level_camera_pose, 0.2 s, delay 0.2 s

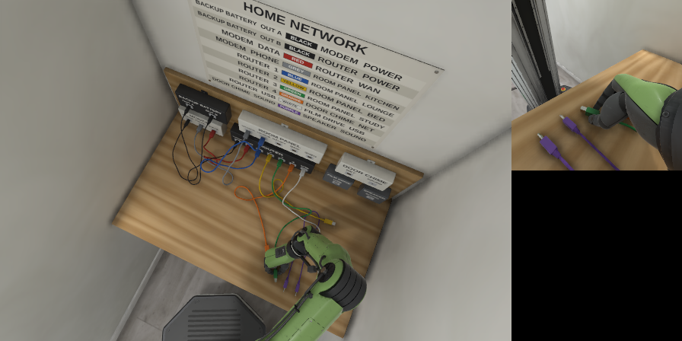R 62 1248 37, 0 92 -39, -100 0 -1, 3, tips 16 34 125, 16 60 126, 7 44 74, -10 40 66. Base. Camera 2063, -1 95 31, 100 1 0
R515812259500592461400500499003t500500500i500500500m500500500r500500500 B500500500

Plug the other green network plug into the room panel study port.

R515812259500592461400500499000t503530487i505473487m500500497r500500497
